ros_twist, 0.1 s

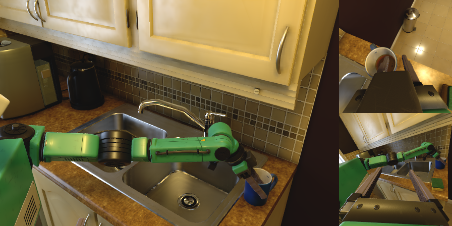R 321 -121 468, 12 99 -7, 92 -14 -38, 80. L 752 167 244, 59 -17 -79, -28 -96 0, 38. Camera 385 -468 886, 11 87 -48, 99 -13 0

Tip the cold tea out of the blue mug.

right_twist: {linear: {x: 0.000, y: 0.000, z: 0.000}, angular: {x: 0.00, y: 0.00, z: 0.00}}
right_gripper: {position: 0.080}
left_twist: {linear: {x: 0.000, y: 0.010, z: 0.001}, angular: {x: 0.00, y: 0.00, z: 0.00}}
left_gripper: {position: 0.000}
